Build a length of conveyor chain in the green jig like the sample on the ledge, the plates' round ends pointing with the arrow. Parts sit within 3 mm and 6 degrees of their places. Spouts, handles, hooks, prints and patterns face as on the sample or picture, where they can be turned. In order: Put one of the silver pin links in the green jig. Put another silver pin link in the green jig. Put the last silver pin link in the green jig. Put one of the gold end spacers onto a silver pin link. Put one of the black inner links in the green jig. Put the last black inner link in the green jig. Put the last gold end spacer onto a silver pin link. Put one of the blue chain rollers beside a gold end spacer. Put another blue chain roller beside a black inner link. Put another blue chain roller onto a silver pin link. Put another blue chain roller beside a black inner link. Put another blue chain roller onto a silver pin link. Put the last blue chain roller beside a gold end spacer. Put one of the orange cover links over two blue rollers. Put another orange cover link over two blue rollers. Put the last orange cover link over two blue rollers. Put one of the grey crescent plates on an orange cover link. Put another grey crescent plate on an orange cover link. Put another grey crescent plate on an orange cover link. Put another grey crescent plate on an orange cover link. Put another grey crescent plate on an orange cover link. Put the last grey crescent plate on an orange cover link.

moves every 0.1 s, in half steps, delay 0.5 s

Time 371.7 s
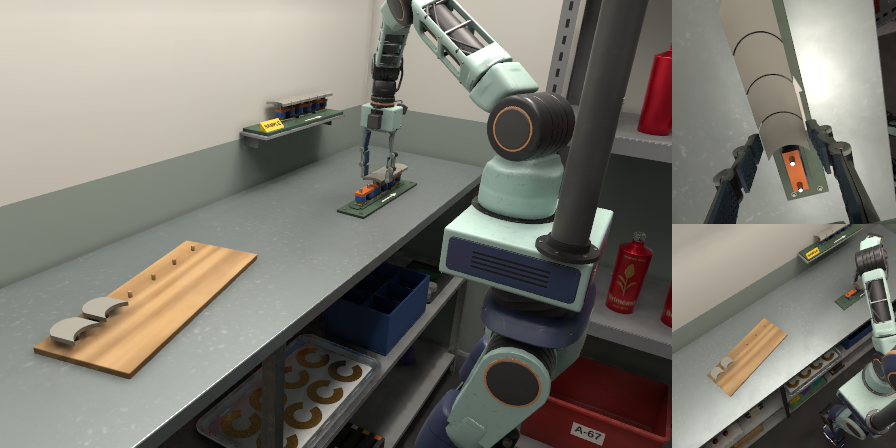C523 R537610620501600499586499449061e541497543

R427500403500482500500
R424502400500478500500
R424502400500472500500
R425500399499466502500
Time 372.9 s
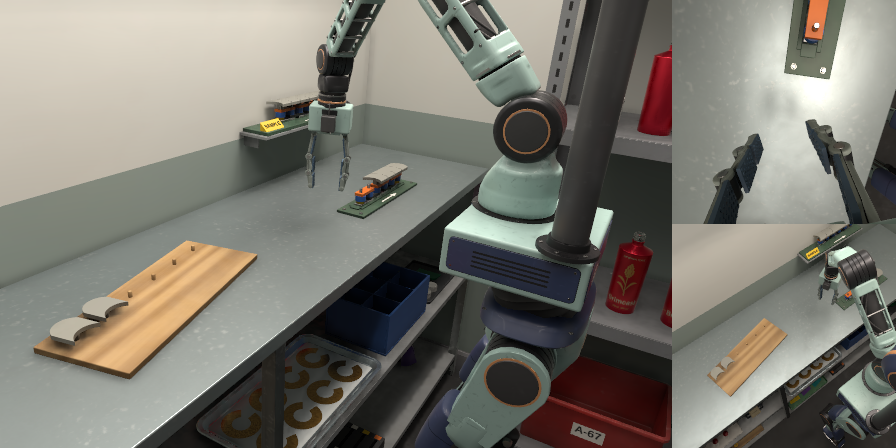C523 R501603570499600501600501491061e533477510

R424500400500464503500
R426500402499464502500
R425500399500462500500
R424500398502462501500
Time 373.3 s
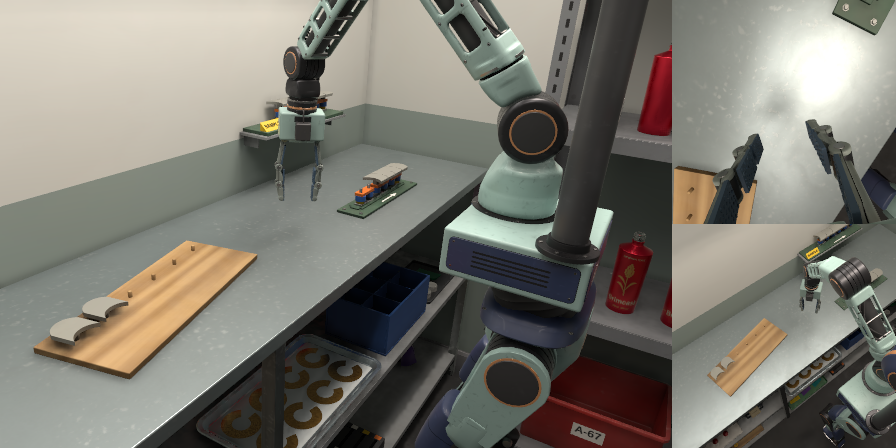C523 R485603548499600501598501519061e531475498

R424500400500464503500
R427500403500464503500
R424500400502464501500
R424500400502464501500
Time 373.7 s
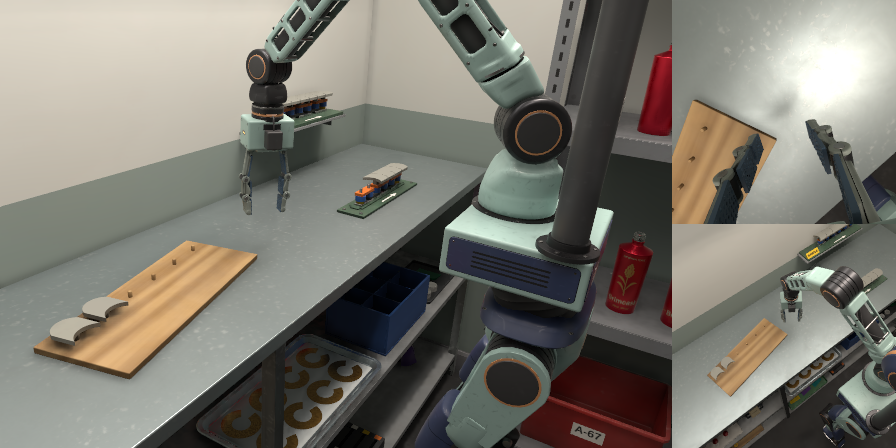C523 R468603526498600501589501545061e528476489

R423500399502462501500
R424500400500464503500
R426500402500466503500
R424498400502468501500
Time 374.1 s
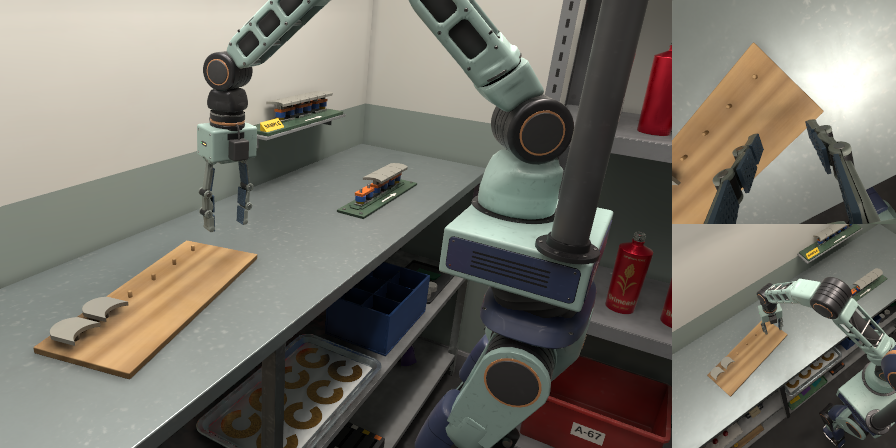C523 R452603504497600501573501568061e523479481

R424500400502472501500
R426504402500478503500
R434518417500486503500
R445532431500490503500
